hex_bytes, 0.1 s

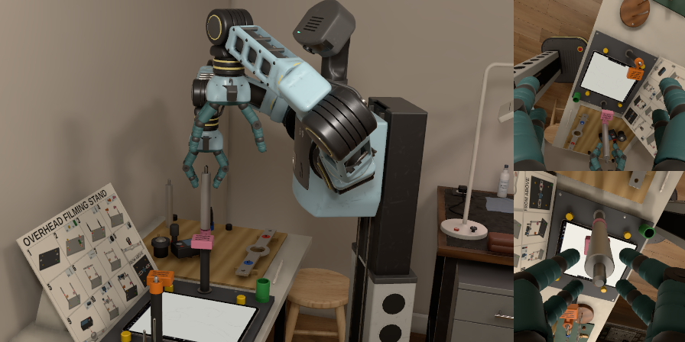R -110 487 1490, 0 100 0, 100 0 6, 37, tips 18 -26 131, 19 27 131, -19 25 131, -19 -26 131. L -47 308 1180, 0 100 0, -99 0 -11, 112, tips 19 66 131, 19 -66 131, -19 -66 131, -19 66 131. Base. Camera 820, 1 29 96, 100 -4 0

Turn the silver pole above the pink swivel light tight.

80382D80180180155EAA9800800800800800800800800800800800800800800800800800800000800800800800800800800800800800800800800800800
